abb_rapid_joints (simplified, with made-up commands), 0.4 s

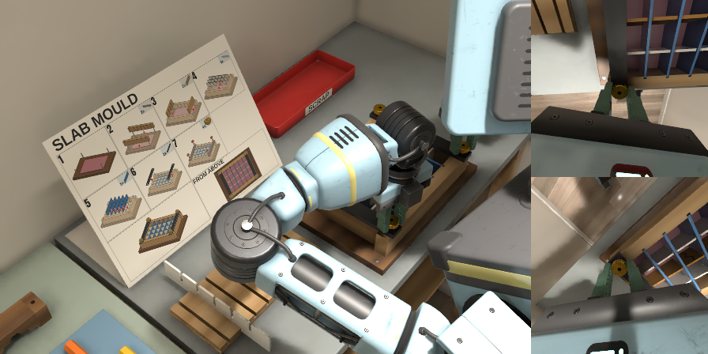R joints 147 50 -95 126 110 -92 96, 401 -197 95, 0 0 -100, 36 93 0, 26. L joints 136 24 -82 122 -72 95 -89, 365 54 93, 0 -1 -100, -14 -99 1, 26. Torso joints 315. Base. Camera -92 717 971, 55 -46 -70, -66 -75 -2
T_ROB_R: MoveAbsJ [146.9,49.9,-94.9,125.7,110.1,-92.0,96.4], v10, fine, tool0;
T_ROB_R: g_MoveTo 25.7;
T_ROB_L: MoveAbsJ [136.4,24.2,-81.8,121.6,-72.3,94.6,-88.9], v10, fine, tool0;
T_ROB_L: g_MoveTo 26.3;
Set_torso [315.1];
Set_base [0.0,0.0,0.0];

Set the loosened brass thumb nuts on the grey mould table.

T_ROB_R: MoveAbsJ [141.8,50.0,-89.5,125.7,108.6,-94.9,46.1], v60, fine, tool0;
T_ROB_R: g_MoveTo 0.0;
T_ROB_L: MoveAbsJ [141.1,24.9,-86.8,121.8,-70.3,89.7,-39.1], v50, fine, tool0;
T_ROB_L: g_MoveTo 0.0;
Set_torso [316.9];
Set_base [-0.1,0.0,0.0];
